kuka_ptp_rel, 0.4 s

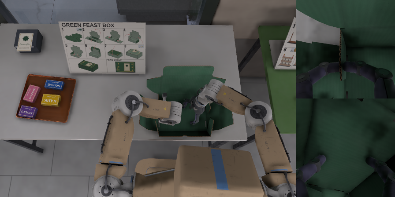R joints 85 -2 -112 56 -60 20 -54, 416 -35 19, -13 25 -96, -89 -45 1, 76, tips 0 -46 146, 0 46 146. L joints 94 -2 -120 94 -72 -28 -77, 443 115 52, 49 13 -86, 9 -99 -9, 0, tips 0 3 129, 0 -12 128. Torso joints 492. Base. Camera 29 160 1297, 34 1 -94, 5 -100 1

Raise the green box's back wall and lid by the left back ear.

R: PTP_REL {A1 -0.04, A2 -0.19, A3 -0.17, A4 -0.49, A5 0.02, A6 0.31, A7 -0.19}
R: GRIP(61.0)
R: SET_index({index_x 0.0, index_y -1.0, index_z 0.7})
L: PTP_REL {A1 -1.63, A2 -0.49, A3 -1.40, A4 0.82, A5 0.16, A6 -3.28, A7 2.08}
L: GRIP(0.4)
L: SET_index({index_x 0.0, index_y -0.4, index_z 1.3})
